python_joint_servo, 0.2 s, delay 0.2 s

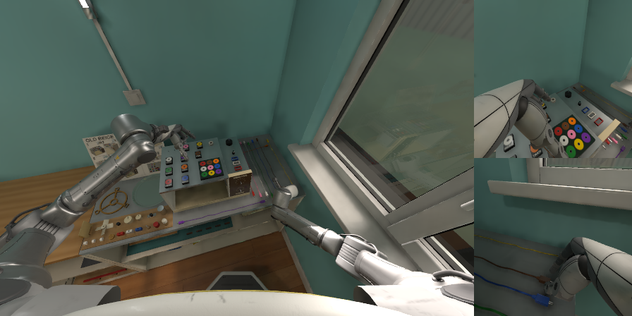R joints 17 23 -52 67 -20 -66 149, 622 -283 789, 48 13 -87, 25 -97 0, 10, tips 15 32 134, 16 69 136, 7 47 80, -11 43 71. L joints 25 49 -25 128 44 -72 66, 596 192 1176, 0 -49 -87, -100 0 0, 73, tips 9 10 133, 16 -112 134, 6 -47 80, -11 -43 71. Torso joints 940. Base. Head 0 49. Camera 134 1 1636, 66 0 -75, 0 -100 0
right.servo_j([0.304, 0.409, -0.911, 1.177, -0.344, -1.149, 2.608])
right.gripper.move(0.010)
right.move_thumb(0.015, 0.032, 0.134)
right.move_index(0.016, 0.069, 0.136)
right.move_middle(0.007, 0.047, 0.080)
right.move_ring(-0.011, 0.043, 0.071)
left.servo_j([0.430, 0.849, -0.437, 2.238, 0.773, -1.254, 1.147])
left.gripper.move(0.073)
left.move_thumb(0.009, 0.010, 0.133)
left.move_index(0.016, -0.112, 0.134)
left.move_middle(0.006, -0.047, 0.080)
left.move_ring(-0.011, -0.043, 0.071)
torso.move(0.940)
base.move(0.000, 0.000, 0.000)
head.move(0.001, 0.850)

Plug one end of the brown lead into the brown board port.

right.servo_j([0.322, 0.384, -0.919, 1.096, -0.355, -1.101, 2.631])
right.move_thumb(0.016, 0.032, 0.134)
right.move_index(0.017, 0.069, 0.136)
right.move_middle(0.007, 0.047, 0.081)
left.move_index(0.017, -0.113, 0.135)
left.move_middle(0.007, -0.047, 0.080)
left.move_ring(-0.011, -0.044, 0.071)
head.move(-0.001, 0.850)
